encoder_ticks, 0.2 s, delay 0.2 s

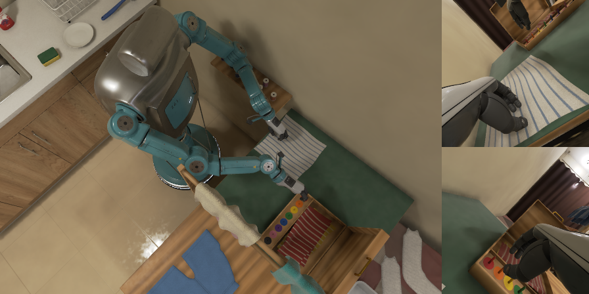R joints 62 0 -50 38 -14 -46 68, 735 -126 897, 38 -9 -92, 90 -21 39, 23, tips 15 28 124, 21 66 125, 4 66 125. L joints 39 25 -52 90 14 -60 41, 548 119 827, 9 -1 -100, -97 21 -9, 22, tips 15 -27 125, 21 -64 125, 4 -65 125. Torso joints 345. Base. Camera 614 -485 2226, -19 30 -94, 91 42 -6
2750,2043,1478,2475,1890,1528,2816,23,15,28,124,21,66,125,4,66,125,2491,2329,1452,3073,2211,1368,2510,22,15,-27,125,21,-64,125,4,-65,125,345,0,0,2048

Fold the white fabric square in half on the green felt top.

2703,2090,1476,2642,1989,1415,2734,32,15,23,124,21,71,125,4,71,125,2543,2300,1460,3018,2255,1349,2481,28,15,-24,124,21,-69,125,4,-69,125,345,0,0,2048
